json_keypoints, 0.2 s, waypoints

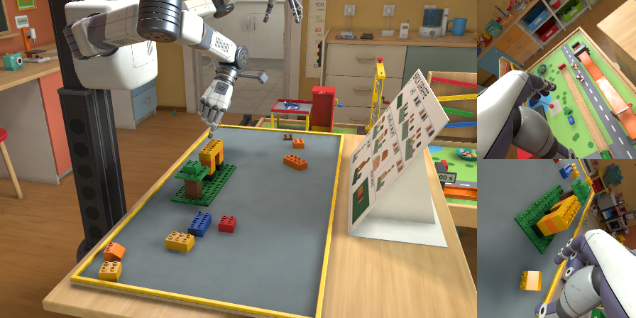R 430 -210 86, -31 -4 -95, 11 -99 0, 43, tips 15 4 125, 15 80 126, 6 43 75, -10 40 66, -21 39 59. L 538 301 337, 0 0 -100, -100 0 0, 96, tips 15 12 123, 21 -106 124, 4 -106 125, -13 -107 122, -28 -104 102. Camera 807 -1339 517, -24 88 -40, 97 25 -1
{"right": {"points": [467.4, -205.5, 200.0, 426.9, -178.6, 85.9, 434.1, -241.2, 86.0], "thumb": [15.1, 3.8, 124.7], "index": [15.3, 80.0, 125.6], "middle": [6.3, 43.5, 74.6], "ring": [-9.7, 40.3, 66.4], "little": [-21.1, 39.1, 59.5]}, "left": {"points": [538.2, 300.5, 457.5, 480.1, 300.6, 337.5, 596.1, 300.7, 337.4], "thumb": [15.1, 12.0, 123.1], "index": [21.1, -105.7, 124.2], "middle": [4.0, -106.2, 125.3], "ring": [-12.5, -106.9, 121.6], "little": [-28.1, -104.4, 102.2]}}

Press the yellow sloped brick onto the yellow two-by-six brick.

{"right": {"points": [494.3, -185.6, 181.3, 427.3, -181.7, 78.3, 444.4, -231.4, 78.8], "thumb": [15.1, 13.5, 124.8], "index": [15.3, 77.2, 125.6], "middle": [6.3, 43.4, 75.0], "little": [-20.9, 39.0, 59.5]}, "left": {"points": [538.2, 301.1, 457.5, 480.2, 301.0, 337.5, 596.2, 301.1, 337.4]}}
